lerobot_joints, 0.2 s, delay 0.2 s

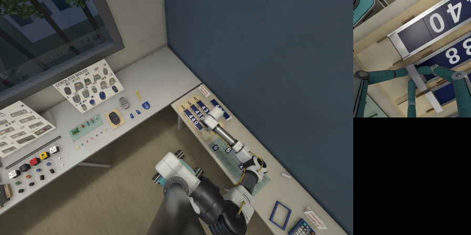R joints 55 13 -88 102 51 -92 69, 462 92 20, 7 -1 -100, 94 33 6, 19, tips 0 -15 198, 16 9 200, -13 7 199. Torso joints 454. Base. Camera 20 34 1145, 26 25 -93, 69 -72 0
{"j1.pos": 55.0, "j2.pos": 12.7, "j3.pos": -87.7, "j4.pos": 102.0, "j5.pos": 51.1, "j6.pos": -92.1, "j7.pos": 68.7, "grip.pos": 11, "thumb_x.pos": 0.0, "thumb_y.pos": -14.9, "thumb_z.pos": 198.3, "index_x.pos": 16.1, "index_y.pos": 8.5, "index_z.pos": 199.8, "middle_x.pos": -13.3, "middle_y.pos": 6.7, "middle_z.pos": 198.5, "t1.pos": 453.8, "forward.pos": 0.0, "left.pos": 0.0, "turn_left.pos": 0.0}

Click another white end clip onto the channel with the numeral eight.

{"j1.pos": 54.7, "j2.pos": 12.3, "j3.pos": -88.7, "j4.pos": 102.1, "j5.pos": 48.7, "j6.pos": -91.8, "j7.pos": 69.6, "grip.pos": 1, "thumb_x.pos": 0.0, "thumb_y.pos": -12.7, "thumb_z.pos": 197.4, "index_x.pos": 11.4, "index_y.pos": 5.0, "index_z.pos": 198.0, "middle_x.pos": -9.4, "middle_y.pos": 5.7, "middle_z.pos": 197.3, "t1.pos": 453.8, "forward.pos": 0.0, "left.pos": 0.1, "turn_left.pos": 0.0}
